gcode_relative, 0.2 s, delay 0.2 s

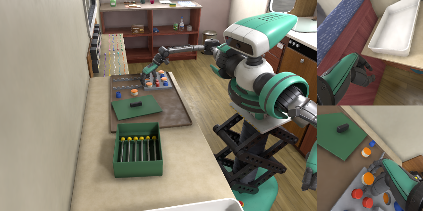R 440 -504 38, 0 0 -100, 100 -1 0, 49, tips 15 15 125, 24 79 125, 7 79 126, -10 40 61, -21 39 55. L 308 549 204, 0 0 -100, -78 -63 0, 4, tips 15 -33 124, 16 -61 125, 6 -43 74, -10 -40 66, -21 -39 60. Base. Camera 870 850 779, -29 -79 -54, -94 34 0

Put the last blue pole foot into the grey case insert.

T1 G91 G1 X24.1 Y4.1 Z18.3 A0.0 B0.0 C0.0 S44.1
T1 M100 (thumb) -0.1 3.2 -1.0
T1 M100 (index) 0.0 -1.2 0.0
T1 M100 (middle) 0.0 -2.1 -1.0
T1 M100 (ring) 0.0 0.1 2.6
T1 M100 (little) -1.0 0.2 1.5
T2 G91 G1 X0.0 Y0.0 Z0.0 A0.0 B0.0 C0.0 S4.1
